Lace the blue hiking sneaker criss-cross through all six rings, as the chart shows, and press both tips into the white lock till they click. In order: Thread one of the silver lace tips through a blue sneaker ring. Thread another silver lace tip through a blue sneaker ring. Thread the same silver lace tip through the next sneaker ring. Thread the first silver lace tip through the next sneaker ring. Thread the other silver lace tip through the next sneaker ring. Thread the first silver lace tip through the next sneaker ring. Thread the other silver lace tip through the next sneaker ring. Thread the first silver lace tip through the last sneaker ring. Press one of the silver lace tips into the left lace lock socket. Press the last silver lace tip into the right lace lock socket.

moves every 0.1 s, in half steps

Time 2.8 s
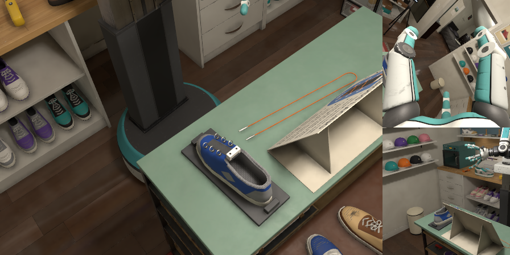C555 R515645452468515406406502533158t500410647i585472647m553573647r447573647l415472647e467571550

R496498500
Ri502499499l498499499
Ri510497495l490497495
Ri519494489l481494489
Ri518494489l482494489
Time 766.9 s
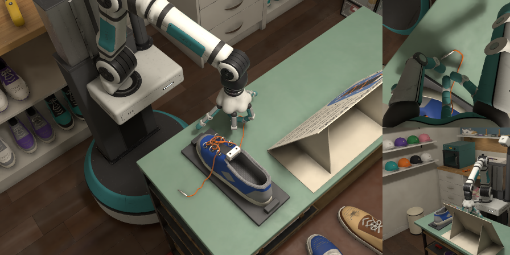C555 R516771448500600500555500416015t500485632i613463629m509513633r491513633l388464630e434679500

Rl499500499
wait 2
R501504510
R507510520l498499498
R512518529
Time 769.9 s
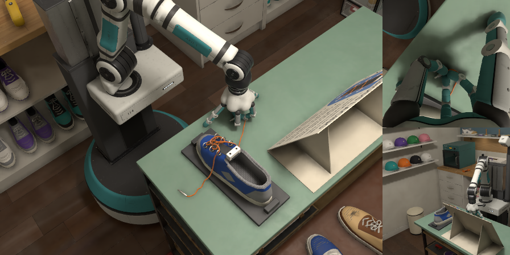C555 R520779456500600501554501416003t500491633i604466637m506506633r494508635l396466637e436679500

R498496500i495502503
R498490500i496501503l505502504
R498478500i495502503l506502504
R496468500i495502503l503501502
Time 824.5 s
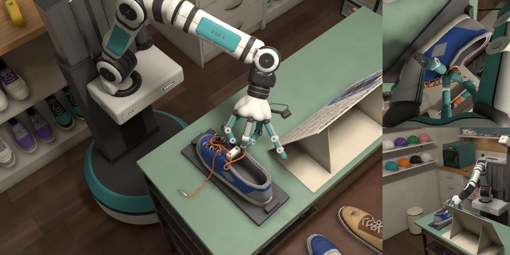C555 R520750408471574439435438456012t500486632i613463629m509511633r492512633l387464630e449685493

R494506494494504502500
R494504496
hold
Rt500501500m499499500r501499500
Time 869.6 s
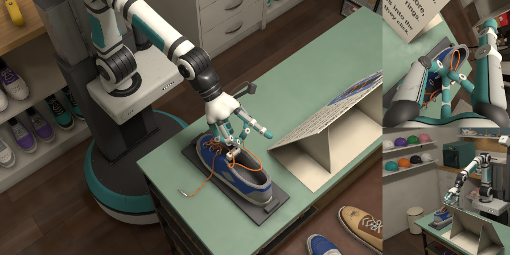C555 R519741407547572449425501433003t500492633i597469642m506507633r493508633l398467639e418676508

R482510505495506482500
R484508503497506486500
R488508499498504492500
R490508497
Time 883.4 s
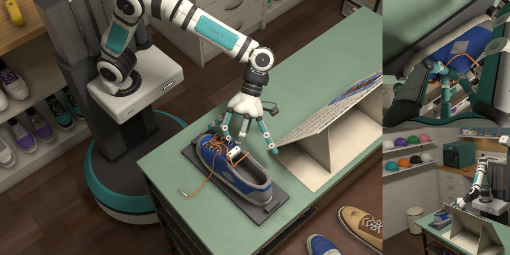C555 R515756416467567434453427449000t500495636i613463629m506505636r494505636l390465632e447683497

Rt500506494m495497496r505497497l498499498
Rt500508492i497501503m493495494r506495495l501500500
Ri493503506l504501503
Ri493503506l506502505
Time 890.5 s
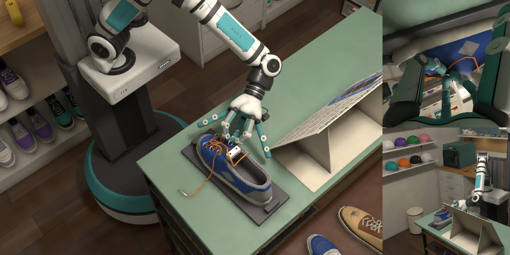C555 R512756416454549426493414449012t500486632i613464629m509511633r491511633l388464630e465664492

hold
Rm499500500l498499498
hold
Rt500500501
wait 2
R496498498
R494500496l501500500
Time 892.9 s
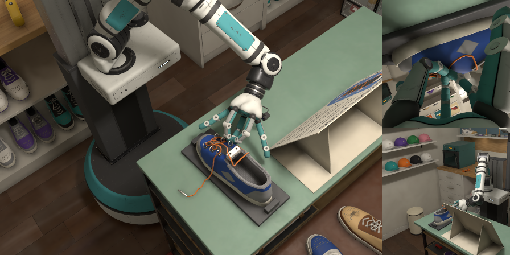C555 R513756416455548425492414449000t500494634i608465633m505505635r494505636l396467637e465664492

Ri494502505l504501503
Ri494502505
Ri494502504l501500500
Rt500508494i494502504m494494496r507494495l499500499
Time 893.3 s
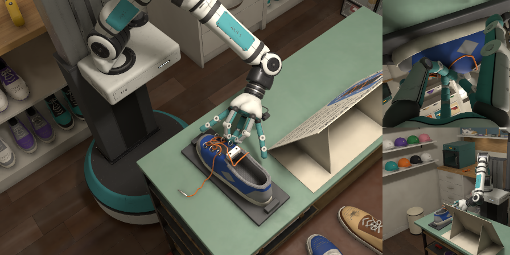C555 R513756416455548425492414449000t500494634i601467639m505505635r494505636l402468641e465664492

R494500496t500510491i495502503m493492493r509491492
R494496498t500511491i494502504m492492493l497499498
R498486504i494502503
R500478508
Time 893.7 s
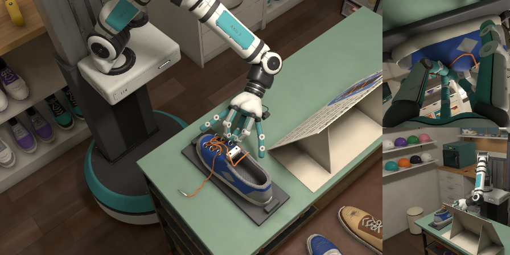C555 R513754416454548425493414449000t500494635i594470643m505504636r494504637l402468642e464664492

R502480508i497501502
R500486506i496501502
R500492504
Ri498500500
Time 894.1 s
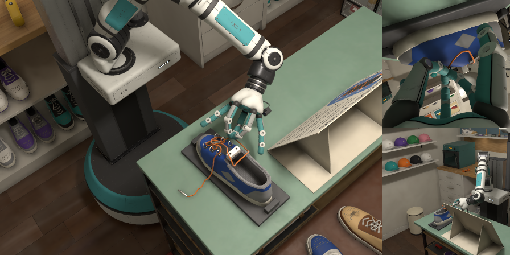C555 R514752417454549425492414449000t500494635i590471645m505504636r494504637l402468641e463663493

Ri499500500
hold
hold
R496494500502500494500
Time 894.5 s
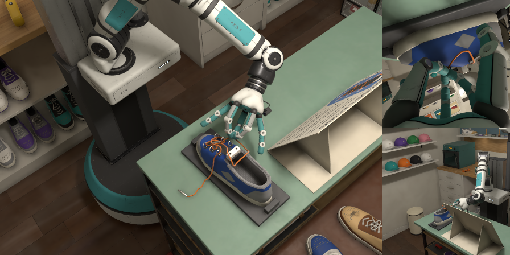C555 R514752417454548425492414449000t500494635i589471645m505504636r494504637l402468641e464663493

R496488498505498486500
R496480496511498475500
R498474494514498467500
R498468494518498461500
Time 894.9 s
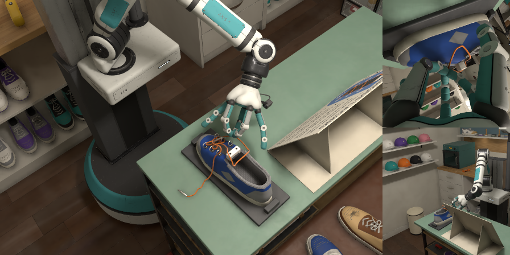C555 R514748417467563430476422442000t500494635i589471645m505504636r494504637l402468641e455658495

R498468494520498459500
R497468490520498463500
R497468486519496471500
R499466484517496475500
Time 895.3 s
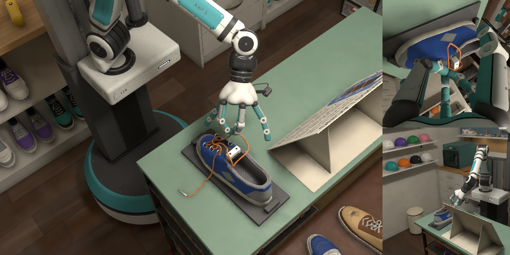C555 R515741415487579440460440431000t500494635i589471645m505504636r494504637l402468641e442651497

R499464486515496477500m492492492
R497462484515494477500
R497462482517492477500
R495458482517494477500
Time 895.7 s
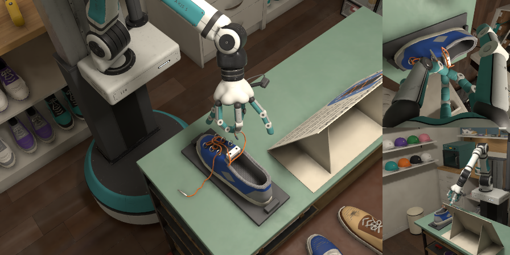C555 R515735412502585448454454424000t500494635i589471645m505504636r494504637l402468641e434649498

R493454484515496477500
R493444484515496475500
R491438484513496475500
R487436487513496475500
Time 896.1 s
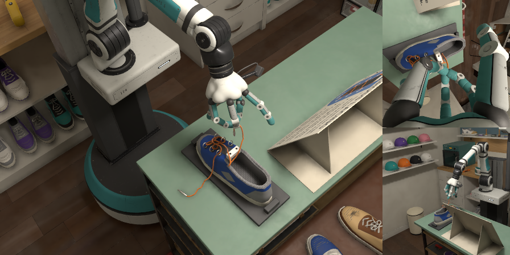C555 R515722408521589459450474417000t500494635i589471645m505504636r494504637l402468641e427647500

R487436491511496477500
R486436499507496484500
R482436507501498488500
R481438515497500490500
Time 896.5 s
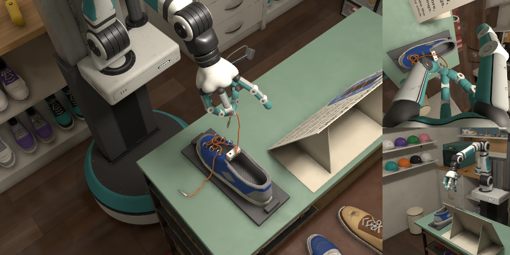C555 R512708408533587463449483416000t500494635i589471645m505504636r494504637l402468641e422646504

R481440519496500494500
R485454515496500496500
R490472509
R494488502498500500500
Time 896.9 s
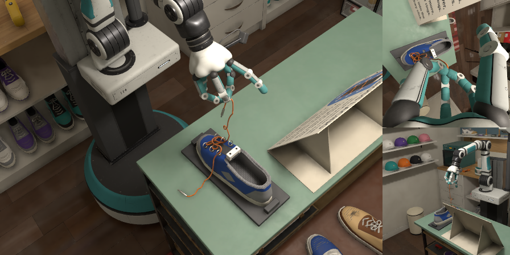C555 R510699411535585461449483416000t500494635i589471645m505504636r494504637l402468641e417646509

hold
hold
hold
hold
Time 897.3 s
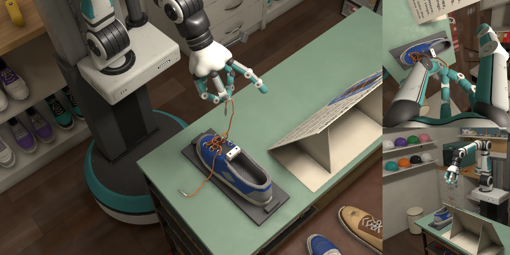C555 R510699411535585460449482416000t500494635i589471645m505504636r494504637l402468641e417646509

hold
hold
hold
hold
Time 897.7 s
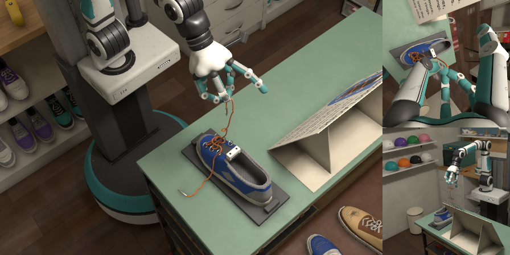C555 R510699411535585460449482416000t500494635i589471645m505504636r494504637l402468641e417646509

hold
hold
hold
hold
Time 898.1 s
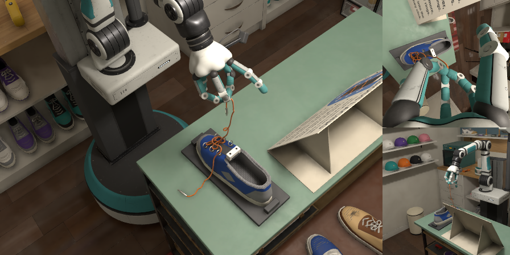C555 R510699411535585460449482416000t500494635i589471645m505504636r494504637l402468641e417646509

hold
hold
hold
hold
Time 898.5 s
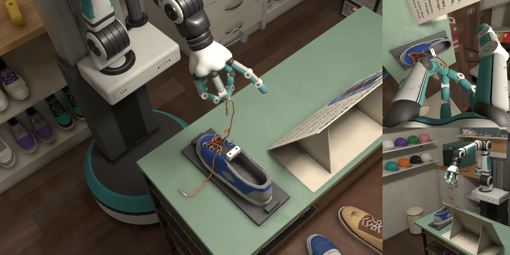C555 R510699411535585460449482416000t500494635i589471645m505504636r494504637l402468641e417646509

hold
hold
hold
hold
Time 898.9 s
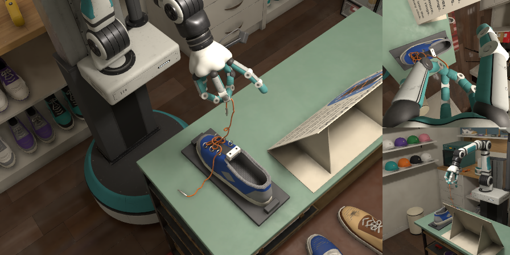C555 R510699411535585460449482416000t500494635i589471645m505504636r494504637l402468641e417646509

hold
hold
hold
R499504510502502500500
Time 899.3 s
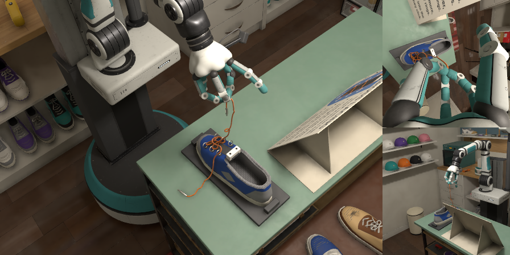C555 R510699411535585460449482416000t500494635i589471645m505504636r494504637l402468641e417646509

R501510524504504500500
R504520542506506500500
R507528554508510500500
R507534562510512499500
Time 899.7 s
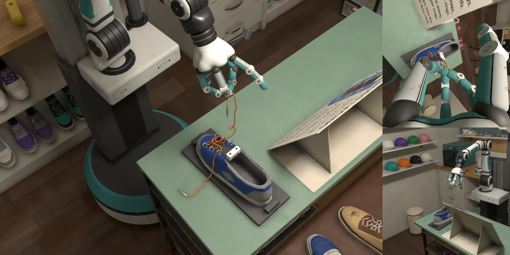C555 R511704419533586462444485418000t500494635i589471645m505504636r494504637l402468641e415646511

R507534564510510499500
R507534564510510501500
R507536560510510501500
R509542554512510501500
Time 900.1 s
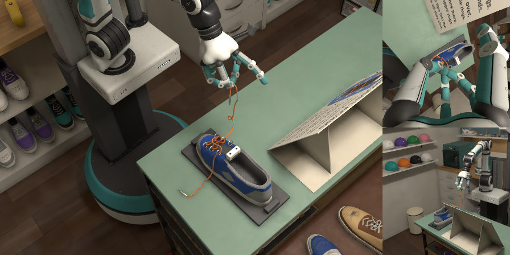C555 R514713435529590466437492423000t500494635i589471645m505504636r494504637l402468641e412646513

R508546546512510501500
R508552540510508503500
R506556538510508503500
R506556538510508503500
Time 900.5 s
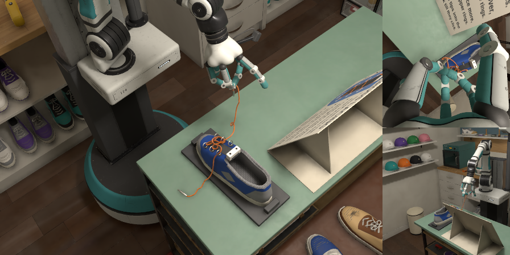C555 R516724443525592471432495426000t500494635i589471645m505504636r494504637l402468641e414646512

R506554536510508503500
R506554534510506505500
R506552534510506505500
R506552534510508503500
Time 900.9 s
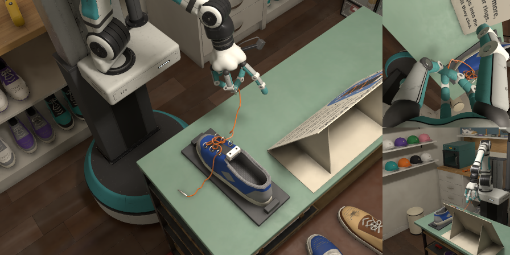C555 R518738453519595477428498431000t500494635i589471645m505504636r494504637l402468641e418646510

R506552534510508503500
R504550530508508504500
R503544524508508504500
R501536516508506504500
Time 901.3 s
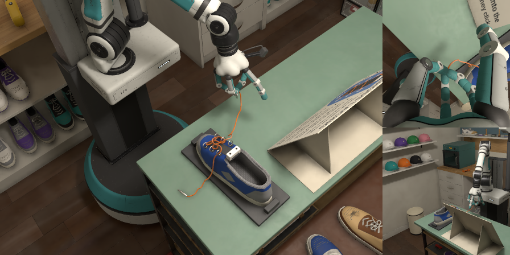C555 R519749459515597482424500435000t500494635i589471645m505504636r494504637l402468641e424646508

R499530510506506502500
R498528508506508502500
R498528506506506502500
R498526504504506502500
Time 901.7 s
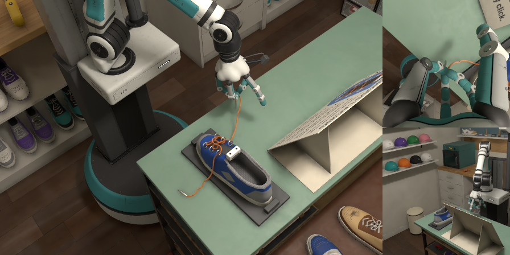C555 R519755460513598486421501439000t500494635i589471645m505504636r494504637l402468641e428647506

R498524504504504502500
R498520502504502502500
R498518500504502504500
R500514498
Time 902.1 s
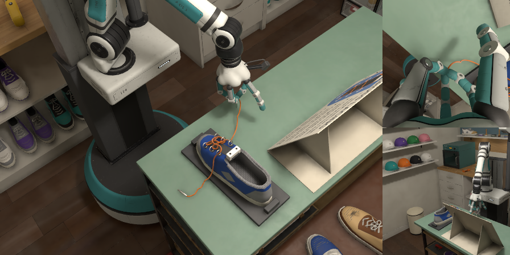C555 R519760461510599489419501441000t500494635i589471645m505504636r494504637l402468641e432648504

R502514494502500502500
R503514490502502502500
R505514488502504502500
R507514488502504500500
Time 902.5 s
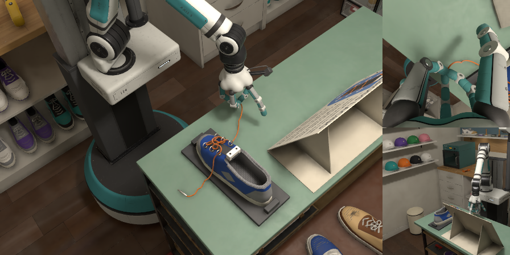C555 R521764459508599490418501442000t500494635i589471645m505504636r494504637l402468641e436649502

R507514486502502500500
R507512486502502500500
R507512488502504500500
R505514488504504502500
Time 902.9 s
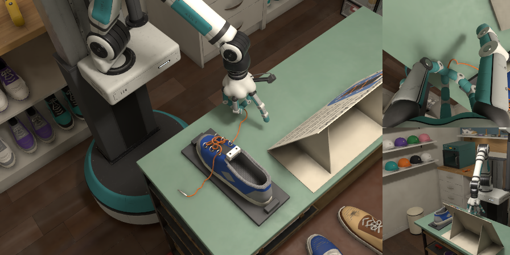C555 R523767456507599492417502444000t500494635i589471645m505504636r494504637l402468641e440650499

R505516486504504504500
R503518486504504504500
R503518486506504506500
R503518486508502506500
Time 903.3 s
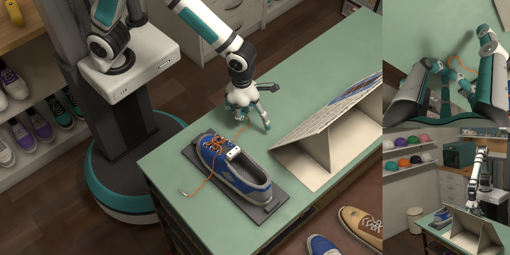C555 R524772453503600496415501447000t500494635i589471645m505504636r494504637l402468641e446653495

R501518488506502506500
R499512490504502504500
R500506494504502502500
hold
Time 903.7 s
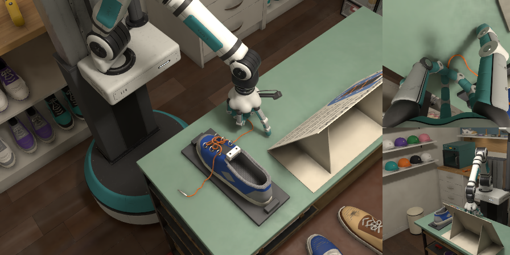C555 R525774451500600500415500448000t500494635i589471645m505504636r494504637l402468641e450655492

R498500500m492492492
Rt500506492i506498497m495496494r506496493l496499497
Rt500497496i516495491m501504498r500505498l490497492
Rt500491498i517495489m505510501r497509497l491497493
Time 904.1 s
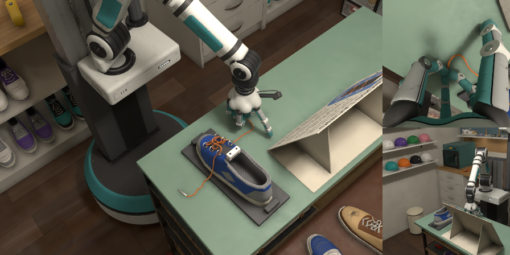C555 R525774451500600500415500448001t500492632i599467640m506505634r493505635l399467639e450656492

Rt500491499i517495487m505510500r496510498l486495488
Rm503506498r497506498
hold
Rl496499496
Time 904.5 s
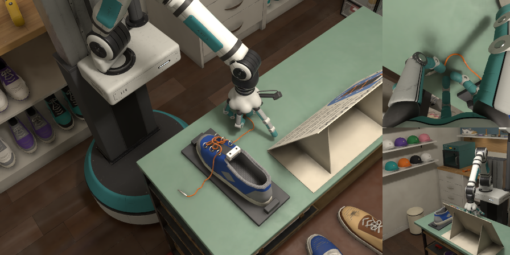C555 R525774451500600500415500448017t500484633i612464630m510513633r490513633l390464631e450656492

Rl496499497
hold
Rl497499497
Rl499500499
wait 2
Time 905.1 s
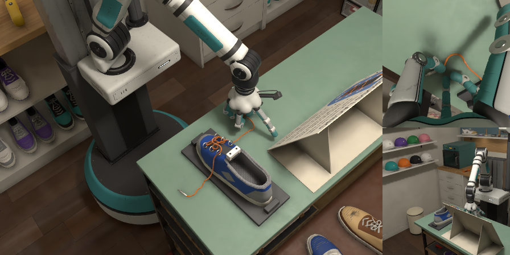C555 R525774451500600500415500448017t500484633i612464629m510513632r490513633l387463629e450656492

R498494500
R496490502
R494486506
R489482511498500500500m500501500r500501500
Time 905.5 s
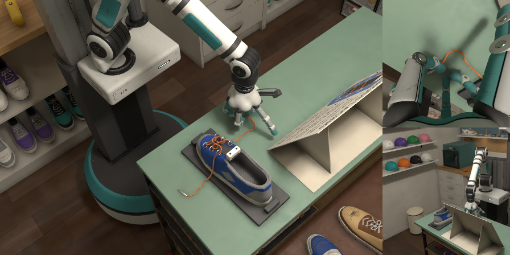C555 R524772452501600500415500448017t500484633i612464629m510513632r490513633l387464629e449655493

R477478517496500498500
R467476522496500494500
R461476522494500494500
R459476522494500496500
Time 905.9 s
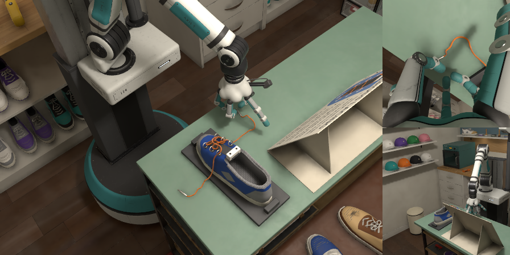C555 R517768456504600495415501448018t500484633i612464629m510514632r490514633l387464629e440651498

R463478520496500494500
R465480518496500494500
R473486513
R483490511498500498500
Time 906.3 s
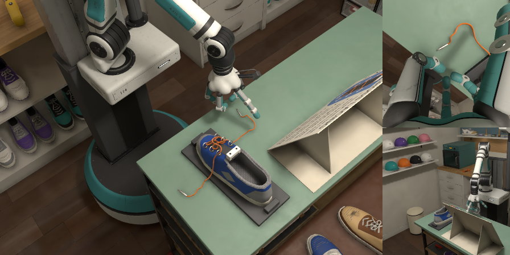C555 R511764460507599493415502448018t500484633i612464629m510514632r490514633l387464629e431648503

hold
hold
hold
hold
R496498500
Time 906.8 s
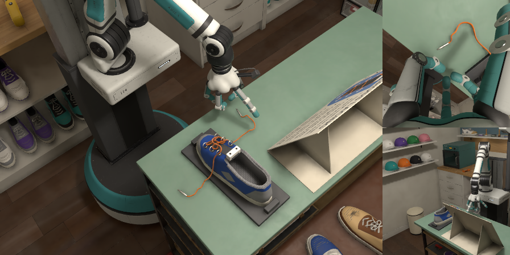C555 R511764460507599492415502448018t500484633i612464629m510514632r490514633l387464629e429647504

hold
hold
hold
R506508498502504502500m500499500r500499500
R516518495504508504500
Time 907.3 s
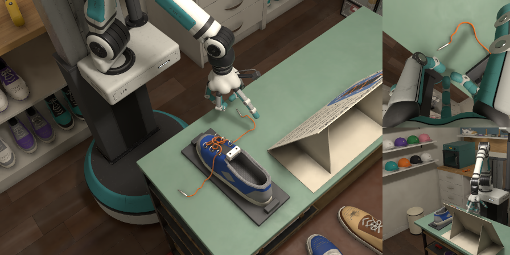C555 R512765460506600493413502450018t500484633i612464629m510514632r490514633l387464629e431648503

R528530493506512506500
R536538492508514506500
R536542492508514506500
R530540492506514504500
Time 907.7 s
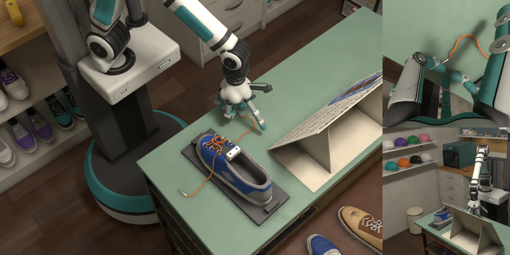C555 R520774458501600499409500459017t500484633i612464629m510513632r490513633l387464629e443652497

R518532495504508502500
R506522498
R498514500
R498508500
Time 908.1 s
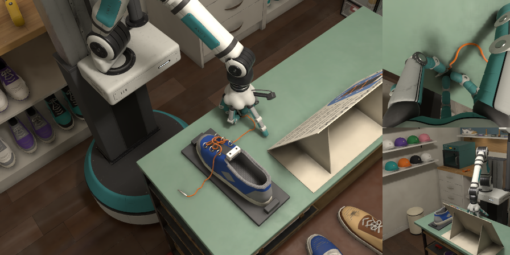C555 R521779458500600500408500461017t500484633i612464629m510513632r490513633l387464629e449654494

R498502500
R498500500500502500500
Rt500502500m499499500r501499500
Rt500505500m497496500r503496500
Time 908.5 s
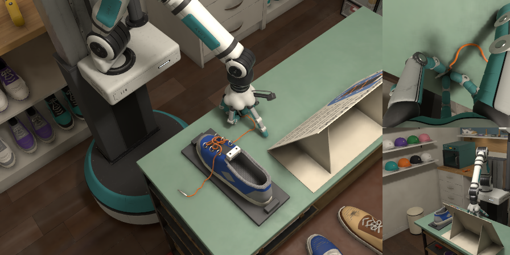C555 R521780458500600500407500462015t500485633i612464629m510513632r491513633l387464629e449655494

hold
Rt500505500m497496500r503496500
Rt500505500m497496500r503496500
Rt500505500m497496500r503496500
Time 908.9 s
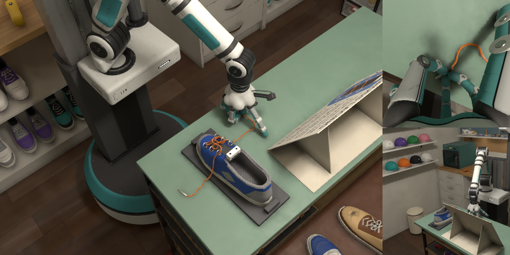C555 R521779458500600500407500462004t500491633i612464629m507508633r493508633l387464629e449655494

Rt500503500m496496500r504496500
Rt500501499m498499499r502499499
Rt500504497i499500501m497497497r503497497l503501503
Rt500505496i496501503m496496496r504496496l506502505
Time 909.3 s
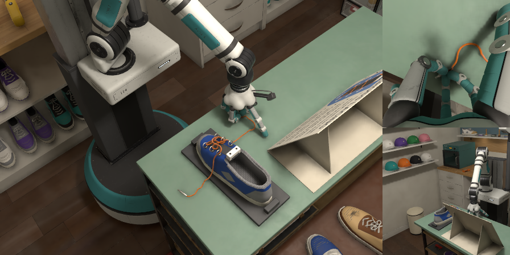C555 R521779458500600500407500462003t500492633i612464630m507508634r493507634l388464630e449655494

Ri495502505
Ri494502505l506502505
Ri494502505l506502505
Ri494502505l506502505
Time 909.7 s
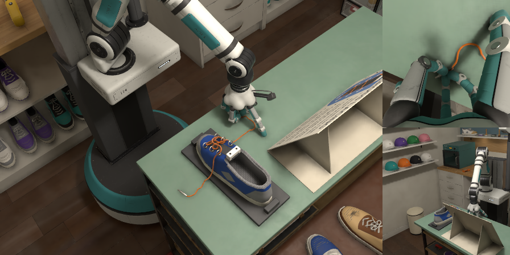C555 R521779458500600500407500462003t500492633i606466635m507507634r493507634l396466637e449655494

Ri494502504l506502504
Ri494502504l505501504
R496498500i494502504l504501503
R496494498i494502504
